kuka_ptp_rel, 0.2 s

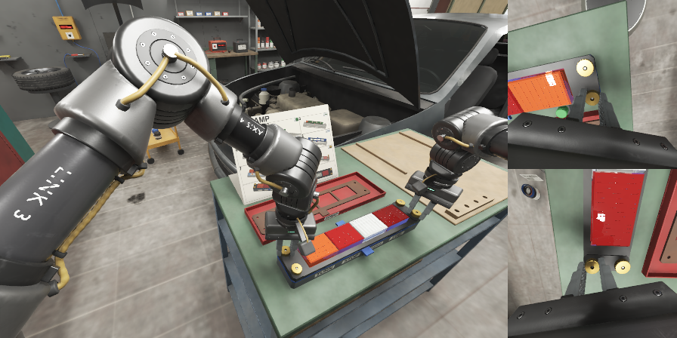R joints 101 32 -117 51 -79 21 153, 643 -430 66, 0 0 -100, 69 72 0, 23. L joints 119 -12 -128 97 -42 23 -155, 465 -32 66, 0 0 -100, -10 99 0, 23. Torso joints 765. Base. Camera 137 10 557, 80 10 -59, 12 -99 0

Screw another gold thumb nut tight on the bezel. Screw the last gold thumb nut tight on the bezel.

R: PTP_REL {A1 -0.03, A2 0.03, A3 0.00, A4 -0.07, A5 0.02, A6 0.02, A7 -0.09}
R: GRIP(33.7)
L: PTP_REL {A1 -0.03, A2 -0.14, A3 0.00, A4 -0.20, A5 -0.03, A6 0.10, A7 -0.01}
L: GRIP(33.7)
